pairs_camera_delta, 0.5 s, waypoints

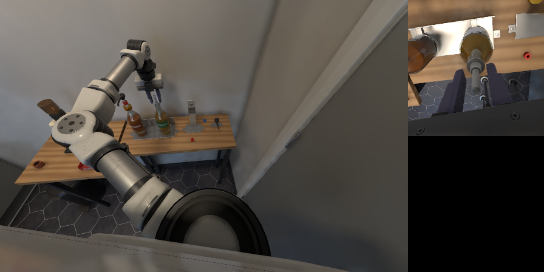R -242 -180 681, 0 61 79, 98 -14 12, 30. Base. Camera 677, 0 -61 -79

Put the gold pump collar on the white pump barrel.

position x=+34 y=-37 z=-6 rotation rx=+0.1 ry=+0.4 rz=+0.4 grip=+39 | base forward=+0 left=+0 turn_left=+0.0
